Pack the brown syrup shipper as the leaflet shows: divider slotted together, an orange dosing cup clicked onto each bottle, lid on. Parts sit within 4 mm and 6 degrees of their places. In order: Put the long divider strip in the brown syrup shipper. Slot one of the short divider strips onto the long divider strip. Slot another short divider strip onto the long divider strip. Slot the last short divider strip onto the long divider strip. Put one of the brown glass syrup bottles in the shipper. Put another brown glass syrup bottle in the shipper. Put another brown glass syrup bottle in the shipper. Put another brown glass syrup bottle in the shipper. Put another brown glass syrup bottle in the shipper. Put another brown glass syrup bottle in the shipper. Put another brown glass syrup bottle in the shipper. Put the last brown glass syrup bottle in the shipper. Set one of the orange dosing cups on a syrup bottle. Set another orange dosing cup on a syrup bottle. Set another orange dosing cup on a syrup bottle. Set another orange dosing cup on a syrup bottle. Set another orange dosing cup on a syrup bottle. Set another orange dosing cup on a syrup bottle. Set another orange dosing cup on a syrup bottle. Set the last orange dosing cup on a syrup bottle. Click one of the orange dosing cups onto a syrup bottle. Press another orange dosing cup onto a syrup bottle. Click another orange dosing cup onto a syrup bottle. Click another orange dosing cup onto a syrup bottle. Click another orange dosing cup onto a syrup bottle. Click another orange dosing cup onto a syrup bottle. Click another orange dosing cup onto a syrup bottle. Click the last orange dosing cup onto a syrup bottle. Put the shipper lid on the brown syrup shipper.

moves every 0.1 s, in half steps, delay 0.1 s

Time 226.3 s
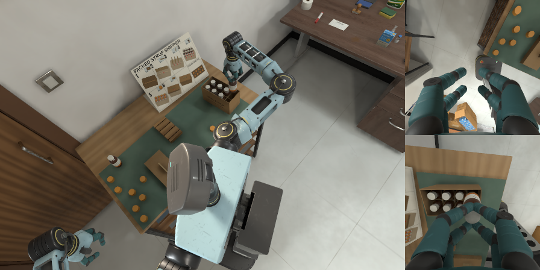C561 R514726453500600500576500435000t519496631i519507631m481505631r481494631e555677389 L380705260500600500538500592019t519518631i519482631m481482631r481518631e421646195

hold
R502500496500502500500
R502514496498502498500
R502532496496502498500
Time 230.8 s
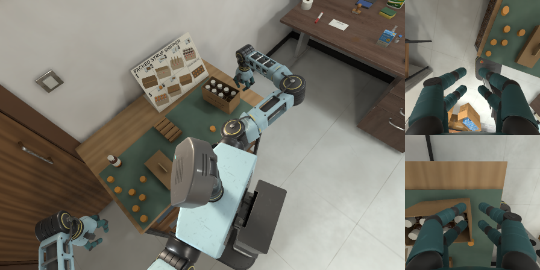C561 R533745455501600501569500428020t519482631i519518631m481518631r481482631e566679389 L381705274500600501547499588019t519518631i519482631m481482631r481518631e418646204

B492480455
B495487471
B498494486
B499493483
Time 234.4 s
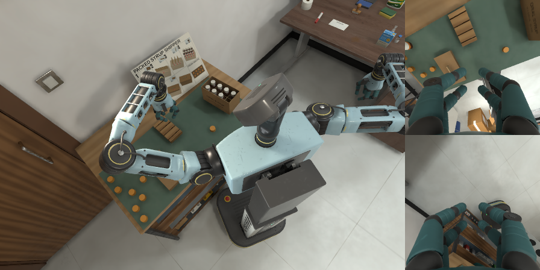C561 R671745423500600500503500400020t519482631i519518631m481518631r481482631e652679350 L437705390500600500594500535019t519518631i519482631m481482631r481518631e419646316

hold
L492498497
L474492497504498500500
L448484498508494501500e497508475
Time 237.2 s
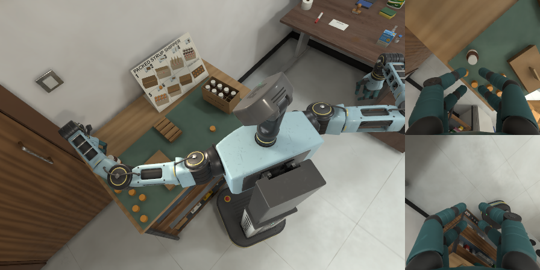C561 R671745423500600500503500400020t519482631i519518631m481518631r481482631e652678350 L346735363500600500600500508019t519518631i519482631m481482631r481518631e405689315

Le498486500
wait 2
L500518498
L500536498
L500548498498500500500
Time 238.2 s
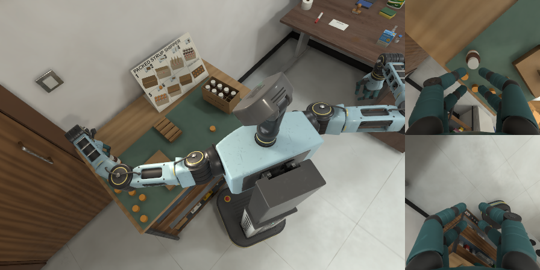C561 R670745423500600500503500400020t519482631i519518631m481518631r481482631e652678350 L346745363500600499600500508019t519518631i519482631m481482631r481518631e405691315

hold
hold
L501518508502500500500
L502536518
L502550520
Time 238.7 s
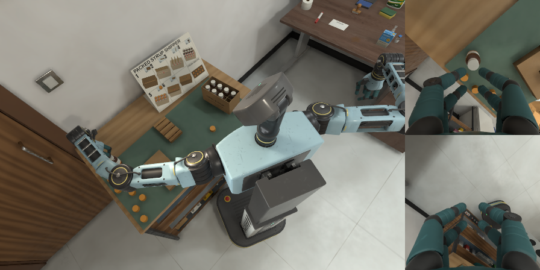C561 R671745423500600500503500400020t519482631i519518631m481518631r481482631e652678350 L346748364500600500600500508019t519518631i519482631m481482631r481518631e405693316

L500552514t500495500i500505500m500505500r500495500
L501544506
L500532502t500495500i500505500m500505500r500495500
L500518498t500494500i500505500m500505500r500495500
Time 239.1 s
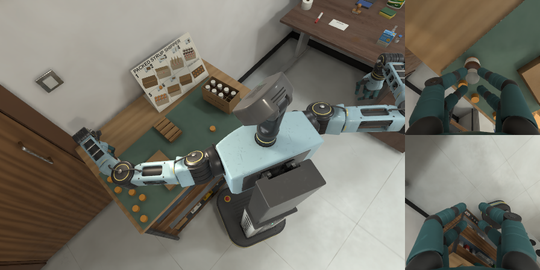C561 R670745423500600500503500400020t519482631i519518631m481518631r481482631e652678350 L347757367500600500600500508012t519514631i519486631m481486631r481514631e406695319

Lt500495500i500505500m500505500r500495500
Lt500494500i500505500m500505500r500495500
Lt500494500i500505500m500505500r500495500
Li500505500m500505500r500495500
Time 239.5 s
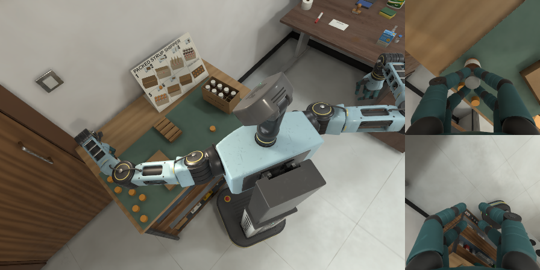C561 R671745423500600500503500400020t519482631i519518631m481518631r481482631e652678350 L346759367500600500600500508002t519509631i519490631m481490631r481510631e406696319

Lt500497498i500505498m500505498r500496498
Lt500492496i500512495m500512495r500489495
Lt500488494i500517491m500517491r500483491
Lt500487494i500518491m500518491r500483491
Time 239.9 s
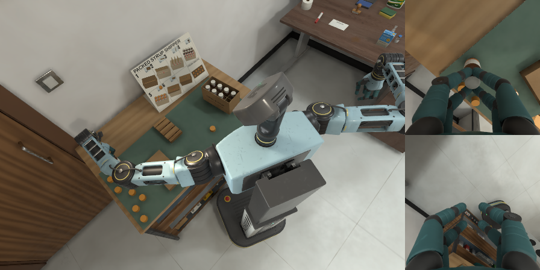C561 R670745423500600500503500400020t519482631i519518631m481518631r481482631e652678350 L346759367500600500600500508000t519506631i519493631m481493631r481507631e406696319

Lt500491497i500513495m500512495r500488495
hold
L504494498502502500500i500513494
L510474503t499492496
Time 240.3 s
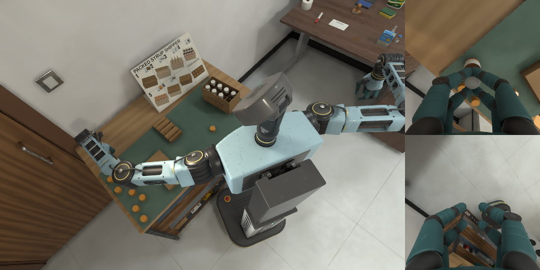C561 R670745423500600500503500400020t519482631i519518631m481518631r481482631e652678350 L346759367500600500600500508000t519505631i519493632m481494631r481506631e406696319

L523450509500504500500t499493496i500512494m500511495r500490495
L553436525500508500500
L584436538500512500500t500491496i500514493m500513494r500487494
L605444549500514500500t500490495i500516492m500515492r500485493
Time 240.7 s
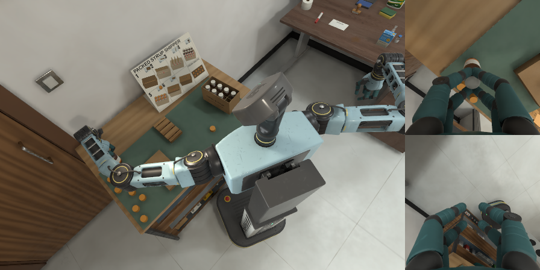C561 R670745423500600500503500400020t519482631i519518631m481518631r481482631e652678350 L350752369500600501600500505000t519505631i519493632m481494631r481506631e405693315

L615452552500516498500t500489495i500517492m500516492r500484492
L618462555500516498500i500518491m500517491r500483491
L618466555500516498500t499489494
L618470557500516498500
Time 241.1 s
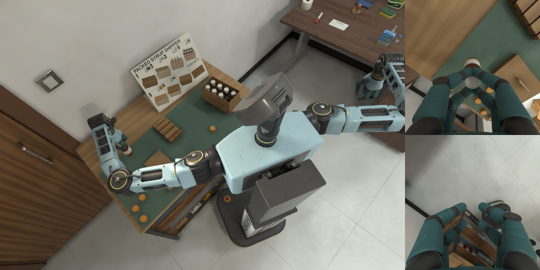C561 R671745423500600500503500400020t519482631i519518631m481518631r481482631e652678350 L370743378499600501600501496000t519505631i519493631m481494631r481506631e406690310

L618472557500516498500
L620474557500518498500
L620474557500518498500
L620476557500518498500
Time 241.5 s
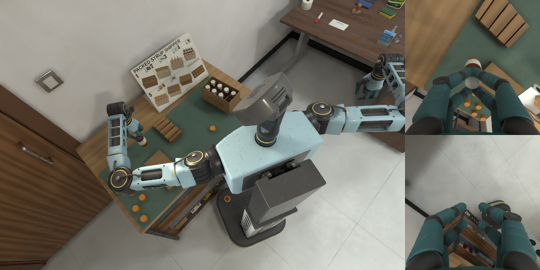C561 R671745423500600500503500400020t519482631i519518631m481518631r481482631e652678350 L393738389499600501599502484000t519504631i519493631m481494631r481506631e405692315

L620478557500516498500e500514564
L620478557500516498500e504514571
L618480557500516498500e507514575
L618480557500518498500
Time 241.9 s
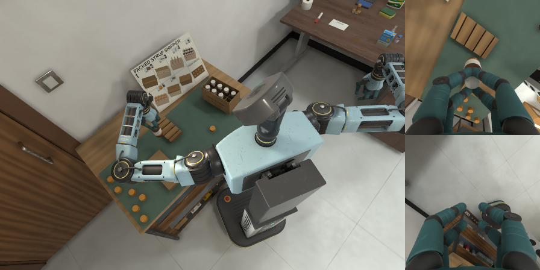C561 R671745423500600500503500400020t519482631i519518631m481518631r481482631e652678350 L412735398499600500597501476000t519504631i519493631m481494631r481506631e406694323

L618482557500518498500
L618480557500516498500e523502591
L618482557500516498500e529488594
L618482555500516498500e532476588
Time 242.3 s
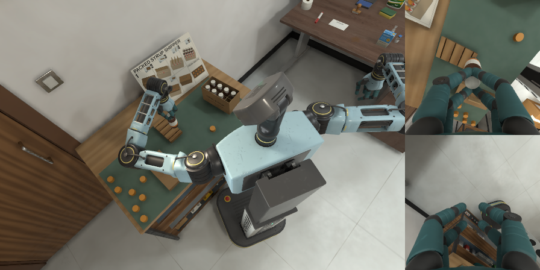C561 R671745423500600500503500400020t519482631i519518631m481518631r481482631e652678350 L434732409499600500594501465000t519504631i519493631m481494631r481506631e409696339

L618482555502518498500e541468594
L618482555502518498500e549466593
L616482556502516500500e558474590
L616482556502516498500e564466586
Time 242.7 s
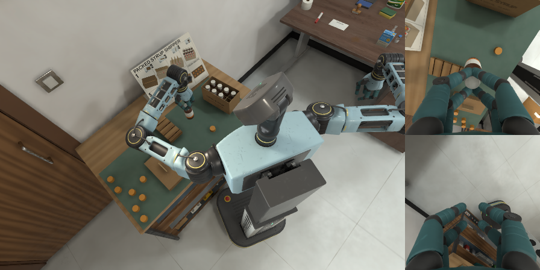C561 R671745423500600500503500400020t519482631i519518631m481518631r481482631e652678349 L458728421499600500589500454000t519504631i519493631m481494631r481506631e419690360

L616484556502516498500e573466583
L616486556502518498500e583470579
L616484554502518498500
L616488554502516498500
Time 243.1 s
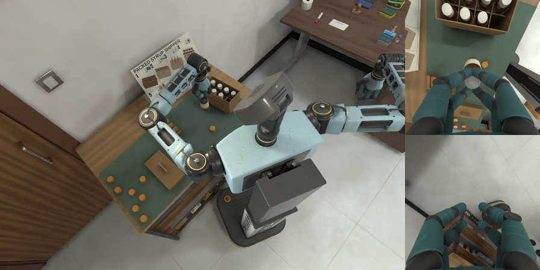C561 R671745423500600500503500400020t519482631i519518631m481518631r481482631e652678349 L477726430499600500584500446000t519504631i519493631m481494631r481506631e429686372

L614490554502516498500
L603494549502514498500
L586498541502512498500
L561504528504510498500
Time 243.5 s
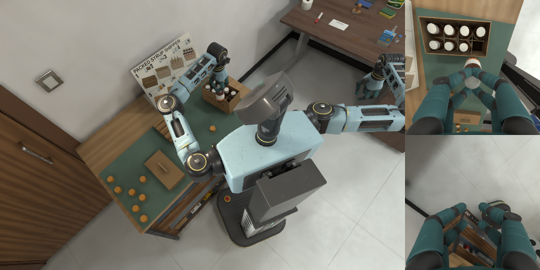C561 R671745423500600500503500400020t519482631i519518631m481518631r481482631e652678349 L498725440499600499579500438000t519504631i519493631m481494631r481506631e448683383

L538508517
L517506508
hold
hold
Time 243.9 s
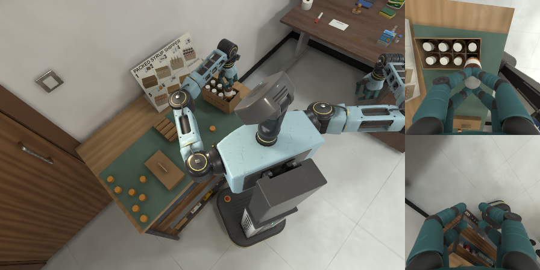C561 R671745423500600500503500400020t519482631i519518631m481518631r481482631e652678349 L507726444500600500576500435000t519504631i519493631m481494631r481506631e458682386

hold
hold
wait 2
L497496496
hold
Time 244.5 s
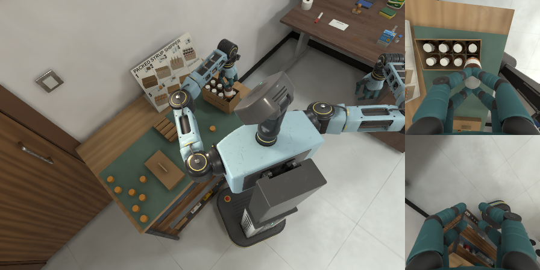C561 R671745423500600500503500400020t519482631i519518631m481518631r481482631e652678349 L507726444500600501576501435000t519504631i519493631m481494631r481506631e457683386

hold
L498498498
hold
hold
L498516498498500502500
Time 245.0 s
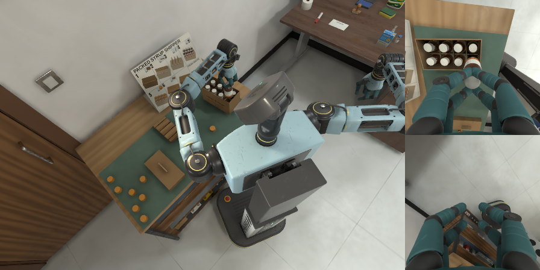C561 R671745423500600500503500400020t519482631i519518631m481518631r481482631e652678349 L507726444500600501576501435000t519504631i519493631m481494631r481506631e457682386

L498534498498500504500
L497546496
L497548492
L499546490
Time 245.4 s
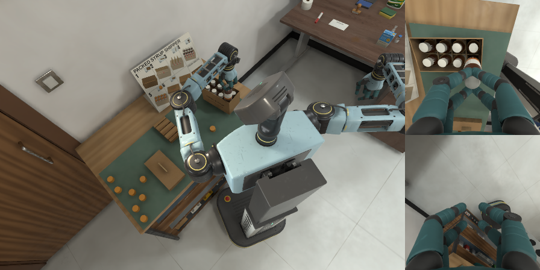C561 R671745423500600500503500400020t519482631i519518631m481518631r481482631e652678349 L507732444498600500576501435000t519504631i519493631m481494631r481506631e458685386

L499544492500500500500
L498544498498500500500
L500550500496500500500
L500558502494500499500
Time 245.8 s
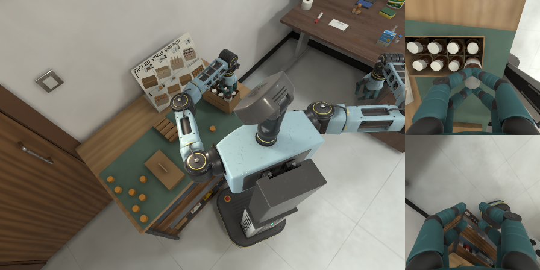C561 R671745423500600500503500400020t519482631i519518631m481518631r481482631e652678349 L507741444498600499576501435000t519504631i519493631m481494631r481506631e458689386

L502564504
L500560502496500500500
L498554500
L498540496
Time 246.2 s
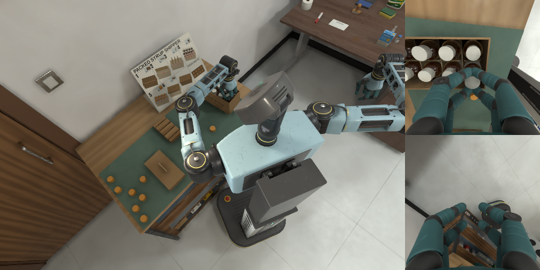C561 R671745423500600500503500400020t519482631i519518631m481518631r481482631e652678349 L507753445498600495576498435000t519504631i519493631m481494631r481506631e461694386

L498530496
L498516496
hold
hold
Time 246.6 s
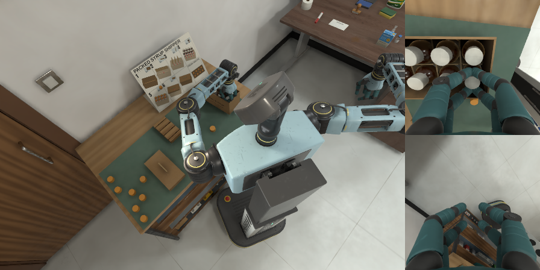C561 R671745423500600500503500400020t519482631i519518631m481518631r481482631e652678349 L507758445498600495576498435000t519504631i519493631m481494631r481506631e462697386

L500502498i500517491r500484492
L498502498t500494497i500512494m500511494r500489494
L498500500t500502499i500502498m500501498r500499498
L496494500t500508500i500495499m500494500r500506500
L496488500t499508500i500494499m500494500r500506500
Lt499508501i500494500m500494500r500507500
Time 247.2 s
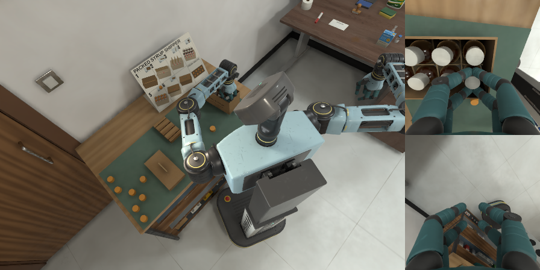C561 R671745423500600500503500400020t519482631i519518631m481518631r481482631e652678349 L507758445499600495576498435000t519507630i519492631m481493631r481507630e462697386

Lt499506501m500496500r500505500
Li500499500m500498500
Lt500502500m500501500r500501500
Lt500496499i500506498m500507498r500493498
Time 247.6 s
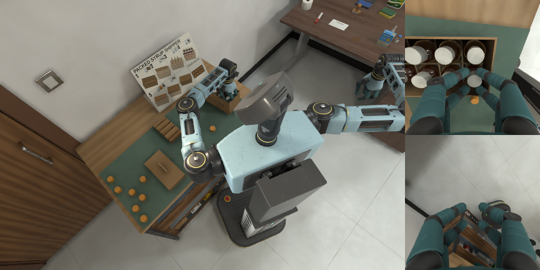C561 R671745423500600500503500400020t519482631i519518631m481518631r481482631e652678349 L506756445499600495576498435010t518514631i519487631m481487631r481514631e461696386

L498494498t500494498i500509497m500510497r500490497
L497472496502500500500t500496499i500506498m500506498r500493498
L489448491502498500500t500505501i500495501m500494501r500504501
L459440471504492498500t500511502i500487502m500486502r500512502
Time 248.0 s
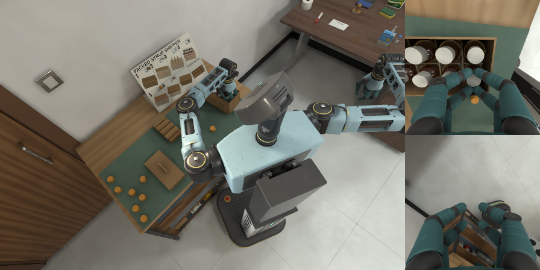C561 R671745423500600500503500400020t519482631i519518631m481518631r481482631e652678349 L506755445498600495576498435000t518509629i519493629m481494629r481508629e461695386

L425446451504484498500i500487503r500512502
L399462435504478498500i500491501m500491501
L390476428502476500500
L388488426500474500500
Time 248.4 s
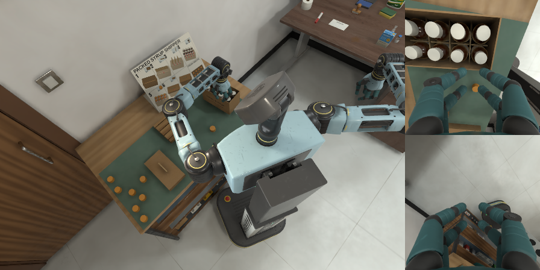C561 R671745423500600500503500400020t519482631i519518631m481518631r481482631e652678349 L496746439499600499581500441022t518520631i519482631m481481631r481519631e445692381

L390494426500474500500i500499500
L390500426498474500500
L388502426498474500500
L388504426498474500500
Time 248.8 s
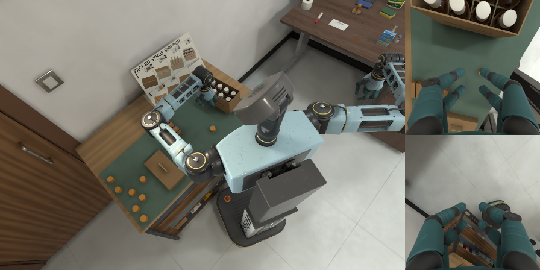C561 R671745423500600500503500400020t519482631i519518631m481518631r481482631e652678349 L476744426500600501589500454024t518520631i519480631m481480631r481520631e426692368

L388506426498474500500
L388506426498474500500
L388508426498474500500
L388508426498474502500
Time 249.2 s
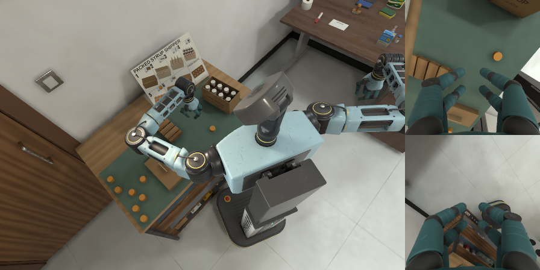C561 R671745423500600500503500400020t519482631i519518631m481518631r481482631e652678350 L454745412500600501596500471024t518520631i519480631m481480631r481520631e410692345

L388510424498474502500
L388510426498474502500
L388510426500474500500
L388512426500474500500
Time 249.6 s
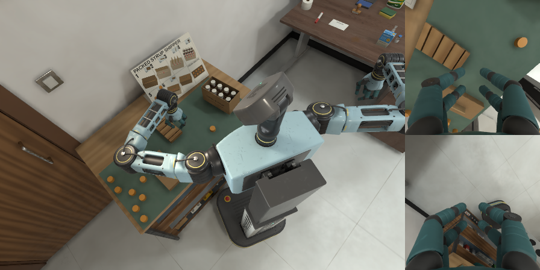C561 R671745423500600500503500400020t519482631i519518631m481518631r481482631e652678350 L436747401500600500599500485024t518520631i519480631m481480631r481520631e406691330

L390512426500476500500
L390512426498476502500
L390512428498476502500
L390512428498474502500
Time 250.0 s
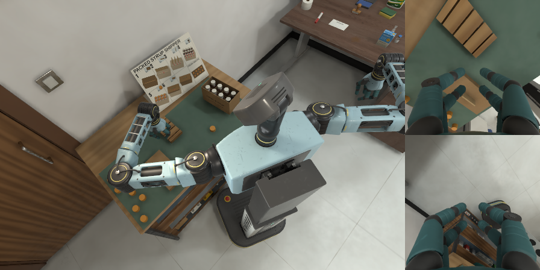C561 R671745423500600500503500400020t519482631i519518631m481518631r481482631e652678350 L416749388500600501600500500024t518520631i519480631m481480631r481520631e405689312

L392514429500474500500
L392514427500474502500
L392514427500476502500
L392516429500476502500
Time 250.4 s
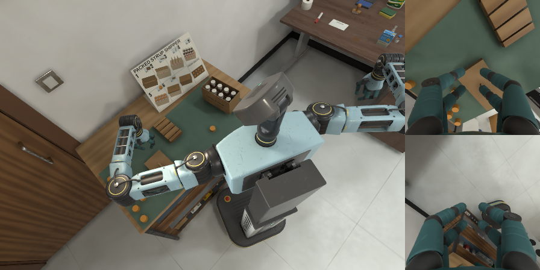C561 R671745423500600500503500400020t519482631i519518631m481518631r481482631e652678350 L393752374500600500598500519024t518520631i519480631m481480631r481520631e408686299

L392516429500476502500
L392518429500474502500
L394520429500474502500
L394524431500476502500
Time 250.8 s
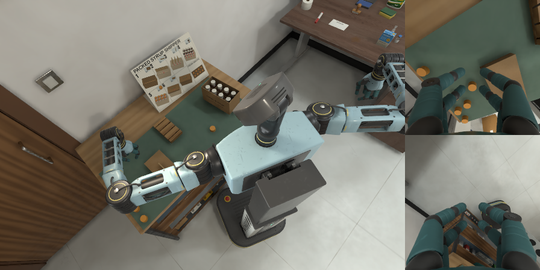C561 R671745423500600500503500400020t519482631i519518631m481518631r481482631e652678350 L376754363500600500595500532024t518520631i519480631m481480631r481520631e409685296

L394524431500476502500
L395528433500476502500
L399532435500476502500
L412536443500480502500
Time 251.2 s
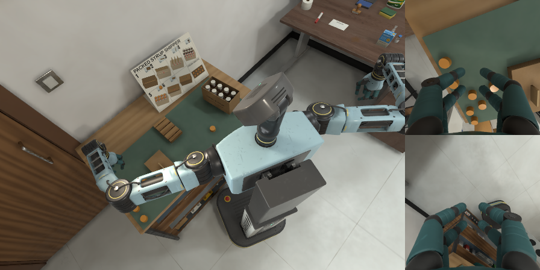C561 R671745423500600500503500400020t519482631i519518631m481518631r481482631e652678350 L356759351501600500589499546024t518520631i519480631m481480631r481520631e408686298

L429538453500484502500
L453536470500490502500
L474530483498494504500
L491518495
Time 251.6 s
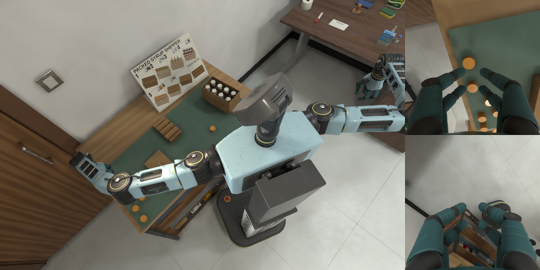C561 R670745423500600500503500400020t519482631i519518631m481518631r481482631e652678350 L342765342501600500583499555024t518520631i519480631m481480631r481520631e406690306

L498508498
hold
hold
hold
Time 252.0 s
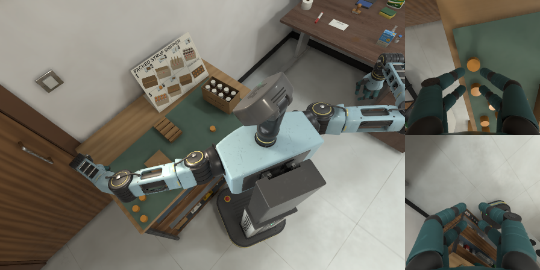C561 R671745423500600500503500400020t519482631i519518631m481518631r481482631e652678350 L341768341500600499583501556024t518520631i519480631m481480631r481520631e406691307

hold
hold
L504500502
L503500504
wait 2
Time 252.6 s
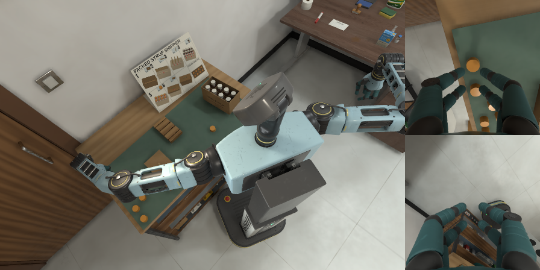C561 R671745423500600500503500400020t519482631i519518631m481518631r481482631e652678350 L341768342499600499583501556024t518520631i519480631m481480631r481520631e406691307

hold
L495518505502500498500
L491536511
L490552513
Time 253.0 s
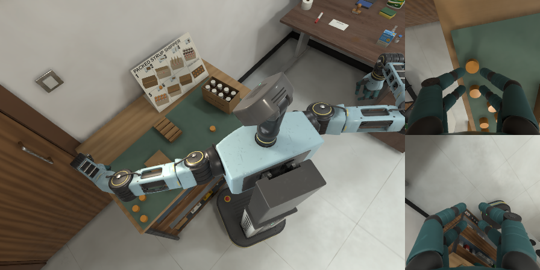C561 R671745423500600500503500400020t519482631i519518631m481518631r481482631e652678350 L341770343500600500583500556024t518520631i519480631m481480631r481520631e406692308

L493554509500498500500
L498544504
L500532500t500495500i500504500m500505500r500495500
L500516500
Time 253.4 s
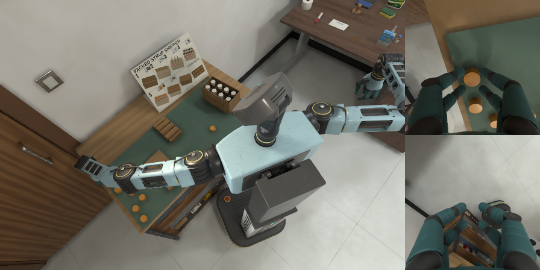C561 R670745423500600500503500400020t519482631i519518631m481518631r481482631e652678350 L340779344501600500582499557024t518520631i519480631m481480631r481520631e406698316

L500508498t500494500i500505500m500505500r500495500
Lt500494500i500505500m500505500r500495500
Lt500494500m500505500r500495500
Lt500499500i500501500m500502500r500498500
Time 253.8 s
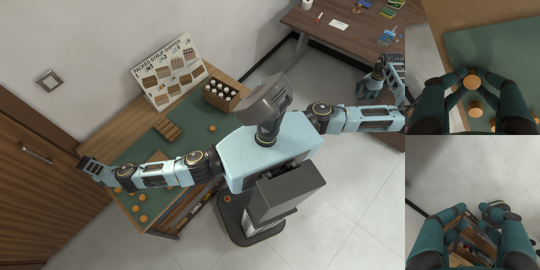C561 R671745423500600500503500400020t519482631i519518631m481518631r481482631e652678350 L340780344500600500582500557012t518513632i519484631m481485632r481514632e406699318

Lt500496498i500506498m500506498r500494498
Lt500494496i500510496m500511495r500490495
hold
Lt500495498i500507497m500508497r500493497
L502496500i500506498
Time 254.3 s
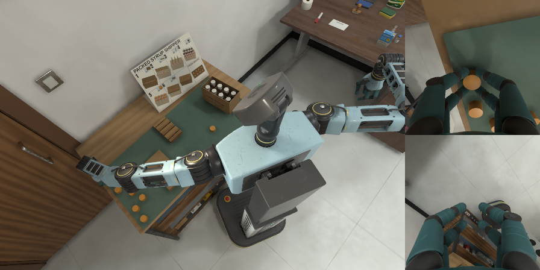C561 R670745423500600500503500400020t519482631i519518631m481518631r481482631e652678350 L340781344500600500582500557009t519512630i519487630m481487631r481512630e406699318

L510476503
L523454511
L549440524502498500500
L578440542502496500500t500495499i500507498m500508498r500493498
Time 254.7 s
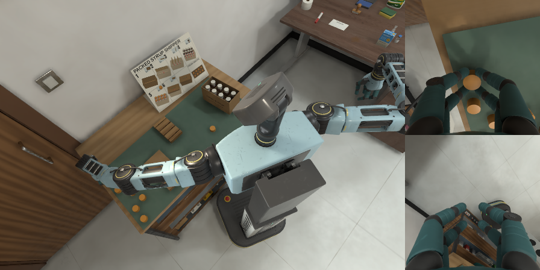C561 R670745423500600500503500400020t519482631i519518631m481518631r481482631e652678350 L341777345500600500582500557008t519511630i519487630m481487631r481512630e406696314

L598446552i500508497m500509497r500492497
L608454559500496498500t499494498i500509497m500510496r500491497
L612462560500496498500t499494498
L611468562500494496500
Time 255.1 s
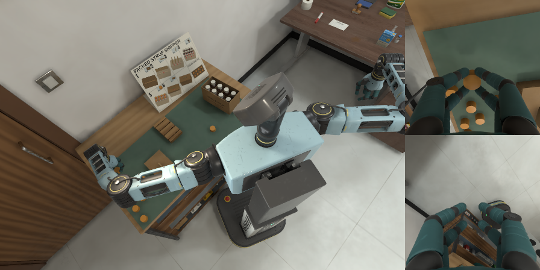C561 R671745423500600500503500400020t519482631i519518631m481518631r481482631e652678350 L357767354499600500581500559008t519511631i519487631m481487631r481512630e407688301

L611470562500494496500
L611472562500494496500
L613474564500496498500
L613476564500496498500
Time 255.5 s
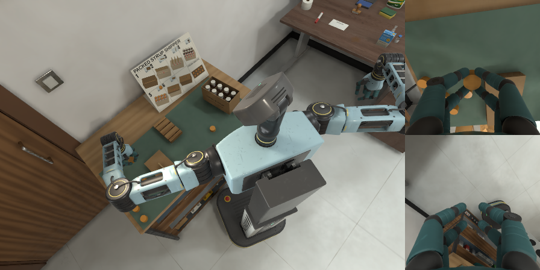C561 R671745423500600500503500400020t519482631i519518631m481518631r481482631e652678350 L379761366500600500579500562007t519511631i519487631m481487631r481512630e408686298

L613478564500496498500
L611478564500494498500
L611480564500494498500
L611480564500494498500
